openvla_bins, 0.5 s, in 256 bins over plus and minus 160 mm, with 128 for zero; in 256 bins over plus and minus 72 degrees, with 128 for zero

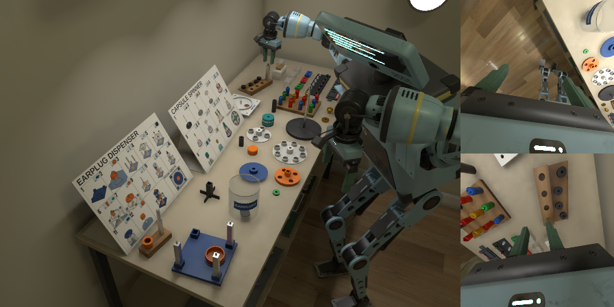R 198 -480 1986, 0 78 63, -75 -42 52, 34. L 285 52 1036, -1 77 64, -23 -62 75, 110. Base. Camera 1048, 1 -78 -63

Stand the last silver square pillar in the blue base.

135 105 156 128 130 129 79 128 128 128 128 128 128 255 128 128 128
